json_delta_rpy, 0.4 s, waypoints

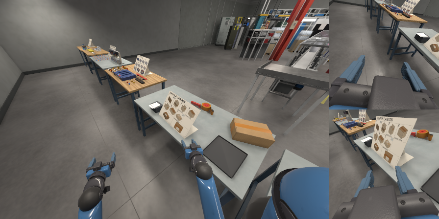R 500 -251 227, 94 -8 -34, -9 -100 0, 56. L 499 253 224, 94 8 -34, 9 -100 1, 94. Base. Head -12 38. Camera 113 -16 828, 77 -16 -62, -21 -98 0

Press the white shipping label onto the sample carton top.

{"right": {"position": {"x": 0.7, "y": -1.0, "z": -2.0}, "rotation": {"roll": 0.2, "pitch": -0.2, "yaw": -0.1}}, "left": {"position": {"x": 0.3, "y": -0.9, "z": -0.5}, "rotation": {"roll": 0.1, "pitch": 0.1, "yaw": 0.0}}, "base": {"forward": 82.1, "left": 25.8, "turn_left": -13.3}, "head": {"pan": -0.1, "tilt": 0.2}}
